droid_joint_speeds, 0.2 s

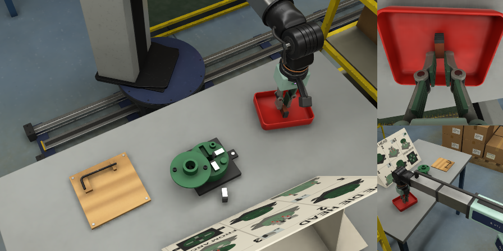R joints 50 89 155 154 0 -89 12, 543 -589 33, 0 0 -100, -88 -47 0, 11. Torso joints 650. Base. Camera 461 -1328 944, -13 55 -83, 97 24 1

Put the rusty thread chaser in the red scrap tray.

[0.00, 0.00, 0.000, 0.000, 0.00, 0.00, 0.00, 0.77, 0.000, 0.000, 0.000, 0.00]
